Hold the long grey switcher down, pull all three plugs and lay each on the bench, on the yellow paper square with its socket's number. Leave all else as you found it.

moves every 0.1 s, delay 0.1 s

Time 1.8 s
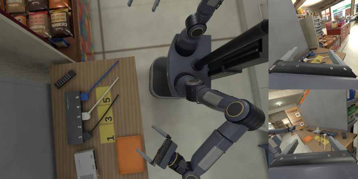C586 R506648349462507408412527539110e604627389 L510653206421507561560533573110e598626233

hold
hold
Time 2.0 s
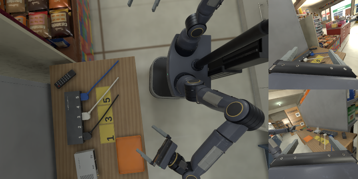C586 R506647349462507408412527539110e604627389 L510653206421507561560533573110e598626233

R495503493499501499460 L492503501500498499460
R488507485497501498460 L482507502501496498460
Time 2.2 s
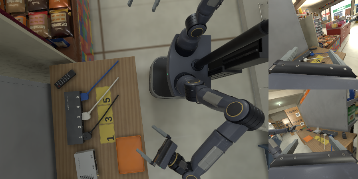C586 R506648348461507408412527539110e604627389 L509653206420507560559533574110e598626233

R480513475496502497460 L469513502502494496460
R474517469495504496500 L461517502502492494500
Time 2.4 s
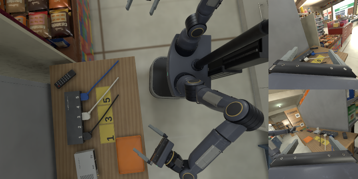C586 R502650343460505408413530539110e600626389 L503656206418509557557530576110e596626232

R469521463496505496500 L454521502502490493500
R468522461497505495460 L451522502502489493463
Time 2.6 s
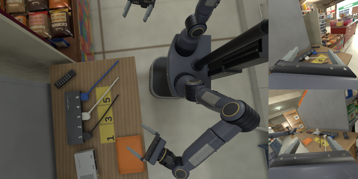C586 R495655335458503409415534541084e594626389 L494660207415512552553526581090e592626231

R468522461499506495460 L451522502502489494500
R468522462501507495460 L453522502502490494500
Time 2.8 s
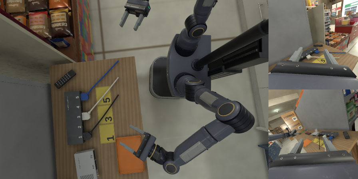C586 R488659327455504411418538543056e586626388 L483665207412515546548523585068e587626231

R468523462502507495460 L452522502502489493500
R467523462503507495460 L451522502502489493500
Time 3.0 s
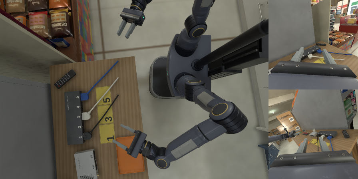C586 R481664319451507413422540548027e579627386 L473670208410519540543519588068e581627230

R467523462504508496500 L452522502502489493500
R467523462505509496500 L452522502502489494500
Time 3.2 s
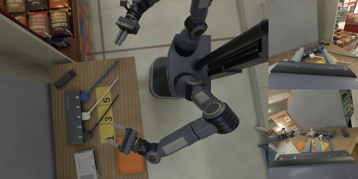C586 R474669311447511416426541553000e571628384 L463675208409523533537516591068e574628230

R468523461506509496500 L452521501502489494500
R468523463507508496500 L453521502502489494500
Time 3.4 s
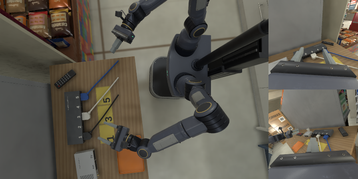C586 R467675303442516420430541559000e564629379 L453680208407527527531513594068e566629231

R468523462508509497500 L452521502502489493500e459511510
R467523463508509497500 L452522502502489493500e457514512
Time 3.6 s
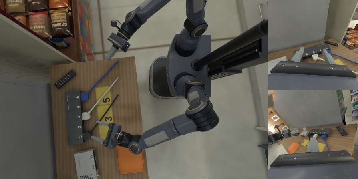C586 R460680295438522425435540565000e557631374 L442685209407531520524510597068e558632233

R467523463507509497500 L453521502502489494500e457517513
R467523463508510497500 L453522503502489494500
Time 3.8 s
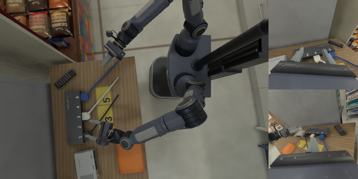C586 R453685287435527430440538571000e550633367 L432689209408536514518507598068e549635235

R467523463508510497500 L452522502502489494500
R468523465507510497500 L454521502502490494500
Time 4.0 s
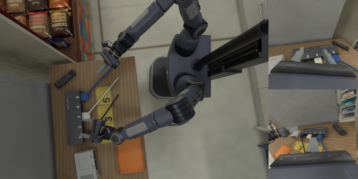C586 R446690279431533436446535577000e545637358 L422694210409540508510505599068e541640238

R468525465507510497500 L454523503502490494500
R468526465507511497500 L454525503502491495500
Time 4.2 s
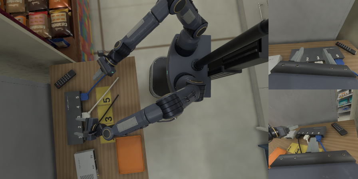C586 R439696272428538443452532582000e540642349 L413700210410544502504503600068e531646242

R468528466506511497500 L455527503501492496500
R470529467505510497500 L457529502501493496500
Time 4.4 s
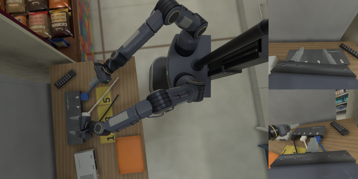C586 R433702264425543450459529586000e534649340 L403705210412547498498501600068e523655246

R472530469504510497500 L460529503501494497500
R474528473503510498500 L465527504501495498500
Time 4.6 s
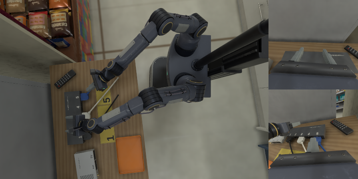C586 R427709258423546457466527590000e529659333 L394712211413550495494501600068e515667248

R481522479502508499500 L474521503500496498500
R487514487501505500500 L483514503500498499500
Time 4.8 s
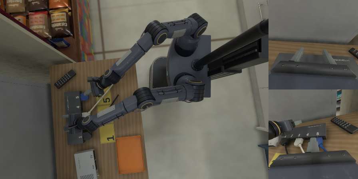C586 R422714252421549462472526592000e526669326 L388717211415551492491500600068e510678248

R494505494 L492505503500499500500
L498501502
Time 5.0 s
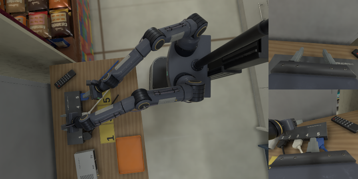C586 R420716250420549464473526593000e525673323 L386719212415552492490500600068e509684247

hold
R501498502500501500500
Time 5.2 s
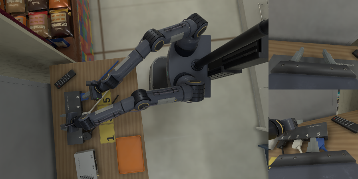C586 R420716251420548464473526593000e525673323 L385719212415552491490500600068e509684247

hold
hold
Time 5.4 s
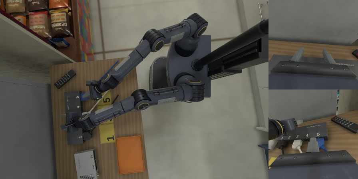C586 R420716251420549465474526593000e525673323 L385719212415551491490500600068e509684247

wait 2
R502498502 L503498501
R503498502 L504497502
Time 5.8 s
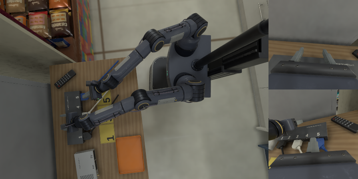C586 R420716251420549465474526593000e525673323 L385719212415551491490500600068e509684247

R503498502
hold
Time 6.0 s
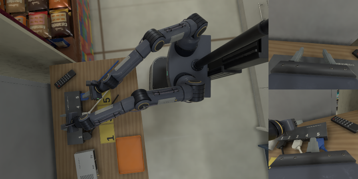C586 R420716251420549465474526593000e526673323 L386719212415551491490500600068e509683247

hold
hold
L500506501
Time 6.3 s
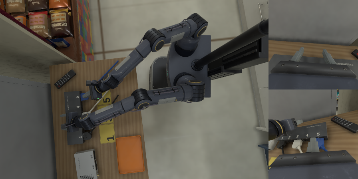C586 R420716251420549465474526593000e526673323 L386719212415551491490500600068e509683247

L498514501
L498518501
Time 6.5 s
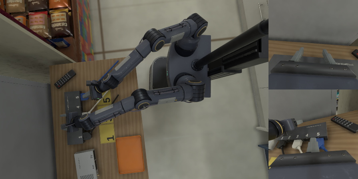C586 R420716251420549465474526593000e526673323 L386721212415552491490500600068e508685247

L501515502
L506508504
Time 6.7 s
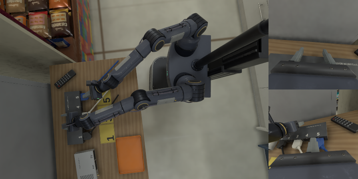C586 R420716251420549465474526593000e526673323 L385725212415552491490500600068e508687246

L511502507
L514501509
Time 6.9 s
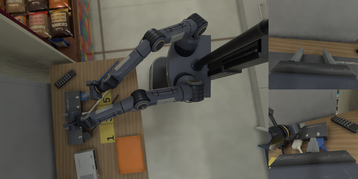C586 R420716251420549465474526593000e526672323 L385726213414551491490500599068e508684248

L516502510
L515503510e504484511
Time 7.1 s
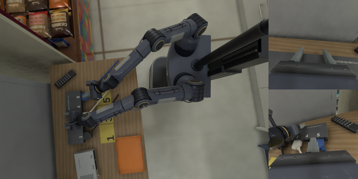C586 R420716251420549465474526593000e526672323 L388725214414550491490500599067e510679250

L516503510
L517504511
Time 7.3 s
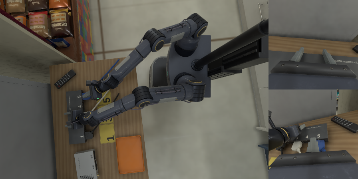C586 R420716251420549465474526593000e526673323 L390725215414550491489500599067e511675252

L516504510
L511505507
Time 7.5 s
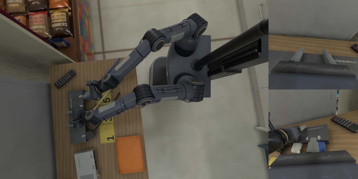C586 R420716251420549465474526593000e526673323 L392725217414550491490501599068e512671253

L507505505
R501499501
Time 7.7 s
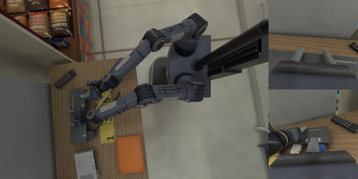C586 R420716251420549465474526593000e526673323 L394725218414550491490501600068e513670253

hold
L505506503
L507507504
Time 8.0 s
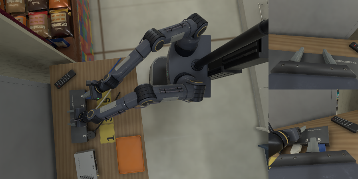C586 R420716251420549465474526593000e526673323 L394725218414550491490501599068e513670253

L509509506
L513510508
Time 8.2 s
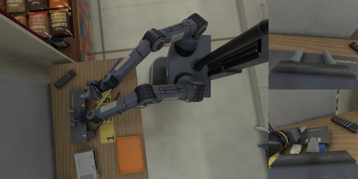C586 R420716251420549465474526593000e526673323 L394725218413549491490501599068e513669252

L516510510
L514511509
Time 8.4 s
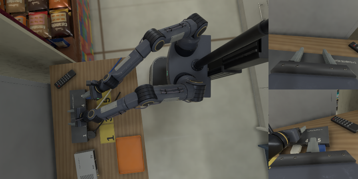C586 R420716251420549465474526593000e526673323 L395725219413549490490502599068e515666252

hold
hold
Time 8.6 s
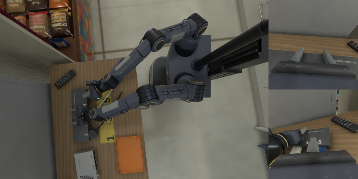C586 R420716251420549465474526593000e525673323 L397725220413549490490502599068e515665252

R500500495499498503500 L505501504
R499502488498496505500 L506492501
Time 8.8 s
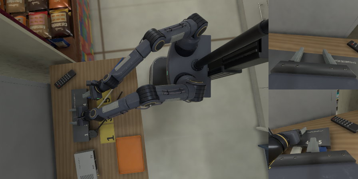C586 R420716251420548464474526593000e526673323 L397725220413549490490502599068e515665252

R498503483497494506500 L515483492502501497500
R498502481496493507500 L525477481501500498500
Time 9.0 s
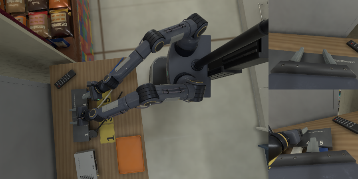C586 R420717247419544461470526592000e525676321 L398723220414551491490501600068e517663253

R498503480496493508500 L536485473500500498500
R498504479496493508500 L542494471500501497500
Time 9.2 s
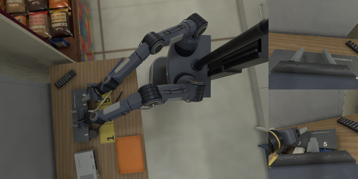C586 R419717243419539456464527589000e525680319 L404719215415552492490500600068e521657249

R497504479496493508500 L546497469500501497500e524476477
R497505481496494508500 L547497470501501497500e524478480
